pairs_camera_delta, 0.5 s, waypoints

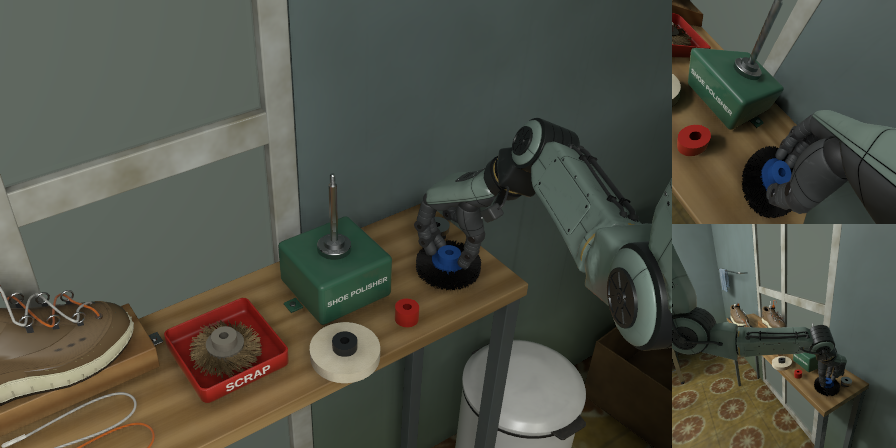R 179 41 1229, 2 79 61, -73 -41 55, 36, tips 20 28 149, 30 84 150, 8 82 150, -13 48 80. Camera 827, -2 -79 -61

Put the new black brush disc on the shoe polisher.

position x=+0 y=+0 z=+0 rotation rx=+0.1 ry=+0.1 rz=+0.1 grip=-21 thumb thumb_x=-1 thumb_y=+3 thumb_z=-1 index index_x=+0 index_y=-10 index_z=+0 middle middle_x=+0 middle_y=-4 middle_z=-1 ring ring_x=+0 ring_y=+0 ring_z=-1
